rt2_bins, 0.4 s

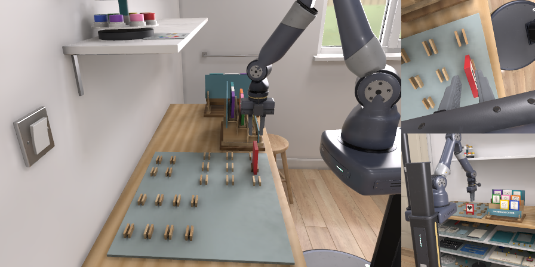R 363 -167 148, 0 0 -100, -99 13 0, 26. Base. Camera 595 812 581, -3 -91 -40, -100 5 -2

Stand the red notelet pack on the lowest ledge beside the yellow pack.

0 131 149 118 128 128 128 194 128 128 128
